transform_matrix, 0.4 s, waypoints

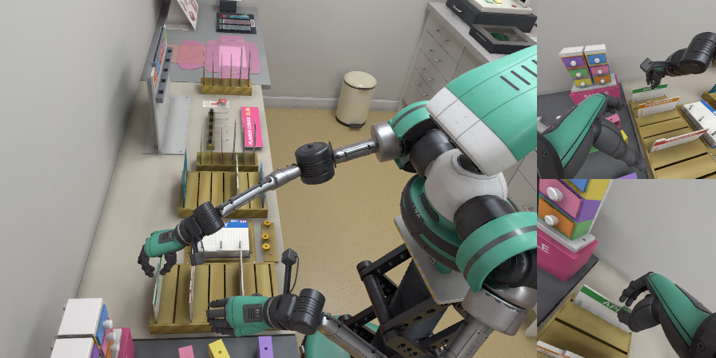R 734 -56 93, 14 -1 -99, 99 -9 14, 13, tips 15 33 124, 23 61 126, 6 61 125, -10 40 66, -21 39 60. L 547 114 170, 0 -56 -83, -100 0 -1, 96, tips 15 12 123, 21 -106 124, 4 -106 125, -13 -107 122, -28 -104 102. Base. Camera 640 632 1001, -18 -73 -65, -98 16 9
right matrix: 0.093 0.986 0.139 0.734 0.996 -0.092 -0.013 -0.056 0.000 0.139 -0.990 0.093; gripper: 0.013; thumb: 0.015 0.033 0.124; index: 0.023 0.061 0.126; middle: 0.006 0.061 0.125; ring: -0.010 0.040 0.066; little: -0.021 0.039 0.060
left matrix: -0.006 -1.000 0.005 0.547 -0.830 0.002 -0.558 0.114 0.558 -0.007 -0.830 0.170; gripper: 0.096; thumb: 0.015 0.012 0.123; index: 0.021 -0.106 0.124; middle: 0.004 -0.106 0.125; ring: -0.013 -0.107 0.122; little: -0.028 -0.104 0.102
base: 0.000 0.000 0.000

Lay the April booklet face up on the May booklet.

right matrix: 0.095 0.986 0.139 0.733 0.995 -0.094 -0.012 -0.056 0.001 0.139 -0.990 0.072; gripper: 0.000; thumb: 0.015 0.041 0.125; index: 0.023 0.051 0.126; middle: 0.006 0.052 0.125; little: -0.021 0.039 0.059
